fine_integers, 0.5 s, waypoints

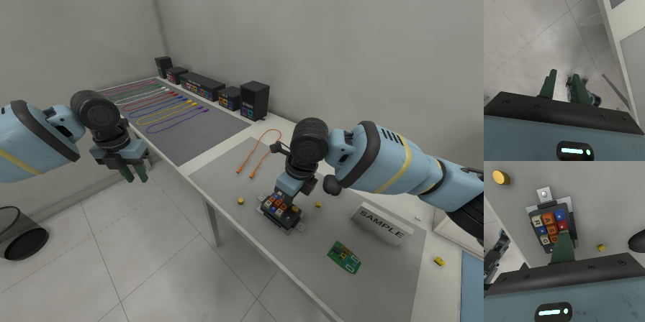R 492 -131 46, 0 2 -100, 72 -69 -1, 0. L 547 304 81, -1 0 -100, 0 -100 0, 30. Base. Head 0 43. Camera 214 0 457, 73 0 -68, 0 -100 0
49221,-13056,4589,-28747,-12229,-146,0,54708,30406,8087,31402,76,-120,3000,0,0,0,-13,7510

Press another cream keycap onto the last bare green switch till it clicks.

49638,-14230,5672,-28849,-12127,9,3000,54678,27505,8059,31404,75,-142,3000,-4,-9,0,-8,7500
